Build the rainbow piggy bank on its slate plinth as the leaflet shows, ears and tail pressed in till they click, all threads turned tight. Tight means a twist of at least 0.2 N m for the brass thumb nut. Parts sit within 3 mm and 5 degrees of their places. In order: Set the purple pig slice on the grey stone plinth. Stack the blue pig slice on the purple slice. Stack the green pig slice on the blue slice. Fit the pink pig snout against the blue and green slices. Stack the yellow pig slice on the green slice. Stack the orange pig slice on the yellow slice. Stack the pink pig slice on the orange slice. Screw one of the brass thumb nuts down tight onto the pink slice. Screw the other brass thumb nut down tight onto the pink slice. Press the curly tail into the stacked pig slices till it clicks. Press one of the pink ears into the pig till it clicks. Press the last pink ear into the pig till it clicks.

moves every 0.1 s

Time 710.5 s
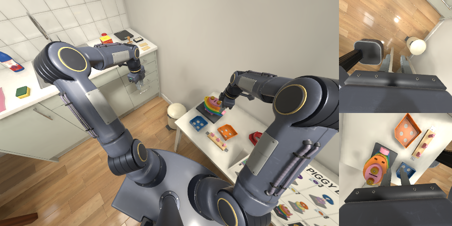C558 R579647343500600500477500403023e569545281 L453637383500600500536500593029e431548314

R509521446500467500500
R509522447500467500500
R509523446499466500500
R509524447499466500500
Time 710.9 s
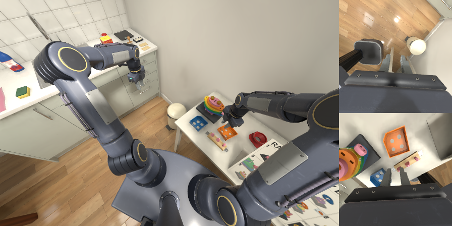C558 R583657321500600500526500404023e577540270 L453637383500600500536500593029e431548314

R509525448500467500500
R508527450500470500500
R507529460500476500500
R505526473499484500500
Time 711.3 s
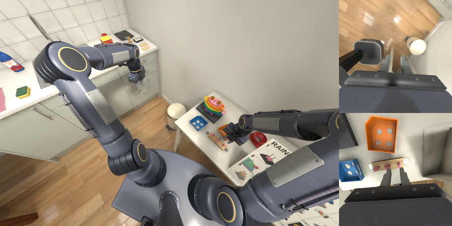C558 R586667305500600501559501419023e584540265 L453637383500600500536500593029e431549314

R502516486499492500500
hold
R500500499
hold
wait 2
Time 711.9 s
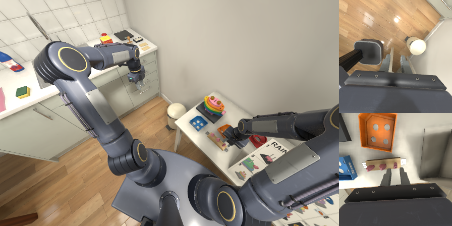C558 R587671301500600500565500424023e585542268 L453637383500600500536500593029e431548314

hold
R501500500
hold
hold
hold
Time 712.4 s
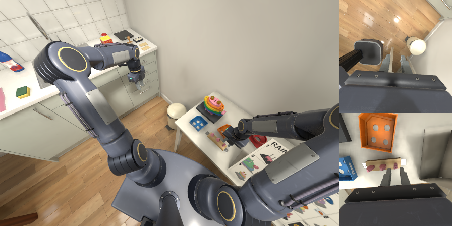C558 R587671302500600500565500424023e585542268 L453637383500600500536500593029e431548314

R500513498
R500526498500499500500
R500530498
R500525499
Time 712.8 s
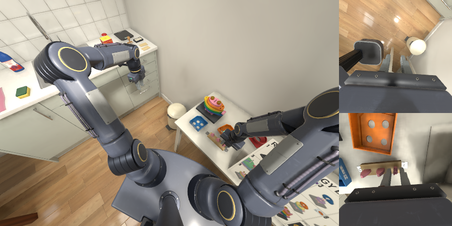C558 R587680301500600499565500424023e586547276 L453637383500600500536500593029e431549314

R500514499
R500505499
hold
hold
R500499499501500500477
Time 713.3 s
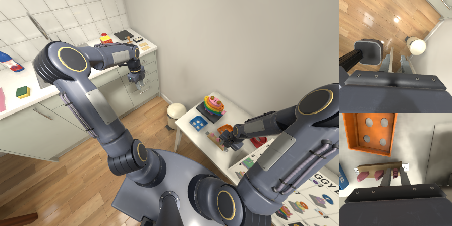C558 R587684301500600499565500424023e586550280 L453637383500600500536500593029e431548314

hold
R500500499500500500500
R500500499
hold
